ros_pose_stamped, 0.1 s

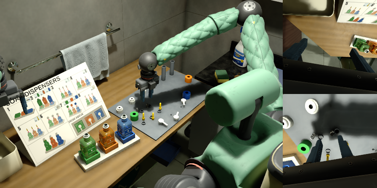R 646 -77 902, 5 0 -100, 2 -100 0, 40. L 599 557 1137, 0 0 -100, 0 -100 0, 110. Camera -268 643 1776, 64 -48 -59, -60 -80 -1
right_pose: {position: {x: 0.6464, y: -0.0771, z: 0.9019}, orientation: {x: -1.000, y: -0.009, z: -0.024, w: 0.002}}
right_gripper: {position: 0.0399}
left_pose: {position: {x: 0.5988, y: 0.5566, z: 1.1370}, orientation: {x: -1.000, y: -0.001, z: 0.001, w: 0.000}}
left_gripper: {position: 0.1100}

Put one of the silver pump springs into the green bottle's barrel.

right_pose: {position: {x: 0.6501, y: -0.0853, z: 0.8874}, orientation: {x: -1.000, y: -0.009, z: -0.003, w: 0.001}}
left_pose: {position: {x: 0.5986, y: 0.5570, z: 1.1371}, orientation: {x: -1.000, y: -0.001, z: 0.001, w: 0.001}}
